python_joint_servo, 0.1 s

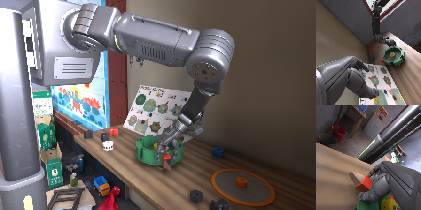R joints 66 66 -109 104 107 -66 -123, 292 -285 66, 2 3 -100, -85 53 0, 30, tips 13 10 104, 13 69 106, 6 36 62, -8 34 54, -18 33 47. L joints 98 50 -85 107 112 -64 -24, 470 97 399, 0 0 -100, -17 99 0, 33, tips 12 -7 104, 12 -70 105, 5 -36 62, -8 -34 55, -18 -33 50. Torso joints 837. Base. Camera -192 -699 407, 71 67 -21, 69 -72 2
right.servo_j([1.144, 1.153, -1.903, 1.813, 1.875, -1.150, -2.140])
right.gripper.move(0.030)
right.move_thumb(0.013, 0.010, 0.104)
right.move_index(0.013, 0.069, 0.106)
right.move_middle(0.006, 0.036, 0.062)
right.move_ring(-0.008, 0.034, 0.054)
right.move_little(-0.018, 0.033, 0.047)
left.servo_j([1.705, 0.867, -1.486, 1.874, 1.961, -1.121, -0.417])
left.gripper.move(0.033)
left.move_thumb(0.012, -0.007, 0.104)
left.move_index(0.012, -0.070, 0.105)
left.move_middle(0.005, -0.036, 0.062)
left.move_ring(-0.008, -0.034, 0.055)
left.move_little(-0.018, -0.033, 0.050)
torso.move(0.837)
base.move(0.000, 0.000, 0.000)

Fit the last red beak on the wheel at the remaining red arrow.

right.servo_j([1.175, 1.186, -1.890, 1.864, 1.875, -1.183, -2.110])
right.move_thumb(0.013, 0.009, 0.104)
right.move_middle(0.006, 0.036, 0.061)
right.move_ring(-0.008, 0.034, 0.055)
right.move_little(-0.018, 0.033, 0.048)
left.servo_j([1.705, 0.867, -1.486, 1.875, 1.961, -1.121, -0.416])
left.move_thumb(0.012, -0.008, 0.104)
left.move_index(0.012, -0.069, 0.105)
left.move_middle(0.005, -0.037, 0.061)
